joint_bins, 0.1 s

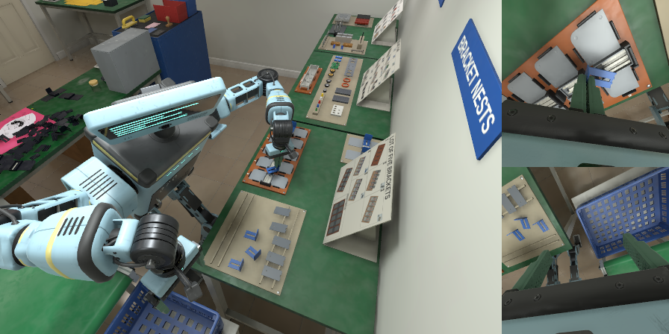R joints 4 136 40 99 131 -88 35, 469 -312 311, 0 0 -100, 0 -100 0, 110. L joints 135 75 -108 130 -87 87 17, 374 336 75, -6 1 -100, -61 -79 2, 1. Torso joints 366. Base. Camera 729 -397 923, -39 56 -73, 84 54 -3

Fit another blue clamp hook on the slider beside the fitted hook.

128 128 128 128 128 128 128 255 128 142 130 126 127 133 127 1 128 128 128 128
